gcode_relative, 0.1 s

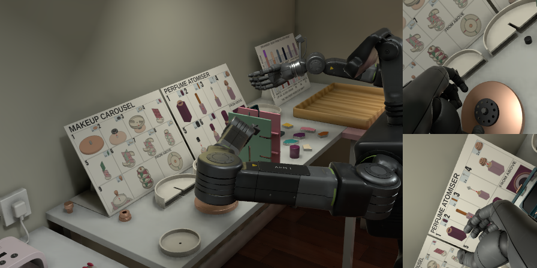R 654 -339 1068, 57 82 -1, 72 -51 -47, 27, tips 15 26 124, 21 68 125, 4 68 126, -12 69 122, -28 71 109. L 560 92 849, 0 0 -100, -99 14 0, 39, tips 15 -9 115, 15 -84 117, 6 -43 74, -10 -40 66, -21 -39 60. Base. Camera -147 1146 1524, 54 -76 -37, -83 -56 -6

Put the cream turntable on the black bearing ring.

T1 G91 G1 X7.8 Y-8.8 Z13.6 A12.9 B2.1 C-1.2 S27.2
T2 G91 G1 X0.0 Y0.0 Z0.0 A0.0 B0.0 C0.0 S39.2
